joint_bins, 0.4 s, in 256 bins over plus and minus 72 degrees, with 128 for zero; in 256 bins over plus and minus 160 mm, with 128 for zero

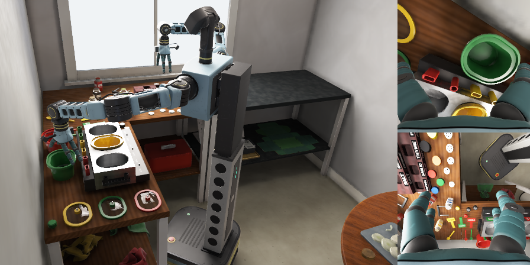R joints 140 63 -126 113 -67 92 88, 418 -281 341, 0 0 -100, -71 71 1, 112, tips 19 -66 131, 19 66 131, -19 66 131, -19 -66 131. L joints 96 69 -112 76 -84 74 -13, 492 480 144, 0 0 -100, 94 -33 0, 112, tips 18 93 114, 19 -93 114, -19 -94 114, -19 93 114. Torso joints 754. Base. Camera -499 1435 1013, 32 -81 -49, -92 -39 6

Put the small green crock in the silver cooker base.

128 128 128 128 128 128 128 255 128 128 128 128 128 128 128 128 128 128 128 128 126 123 129 123 129 127 147 255 128 116 136 128 139 135 128 139 134 128 117 135 128 128 128 128
